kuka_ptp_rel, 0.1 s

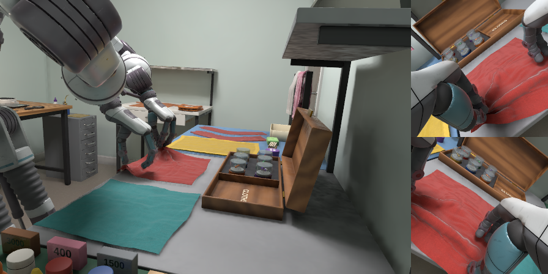R joints 79 27 -116 129 18 -98 123, 406 5 821, -1 0 -100, 98 -17 -1, 51, tips 21 22 153, 30 94 155, 5 93 154. L joints 45 66 -73 133 15 -57 62, 448 187 834, 0 -1 -100, -95 32 0, 0, tips 20 -49 153, 30 -59 154, 6 -63 155. Torso joints 541. Camera 648 -844 1096, -3 98 -22, 100 5 6

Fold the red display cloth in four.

R: PTP_REL {A1 -0.71, A2 -0.14, A3 0.56, A4 -0.28, A5 0.23, A6 -1.18, A7 1.14}
